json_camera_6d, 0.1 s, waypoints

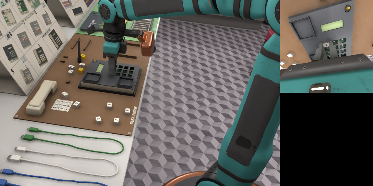R -97 -81 1151, -8 82 57, 13 -56 82, 19. Camera 635, 8 -82 -57
{"arm": {"position": [-0.097, -0.081, 1.151], "rotation": [-0.988, -0.141, 0.062, 0.131, -0.558, 0.820], "gripper": 0.019}}

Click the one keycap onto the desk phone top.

{"arm": {"position": [-0.097, -0.077, 1.155], "rotation": [-0.988, -0.139, 0.060, 0.128, -0.557, 0.820], "gripper": 0.000}}
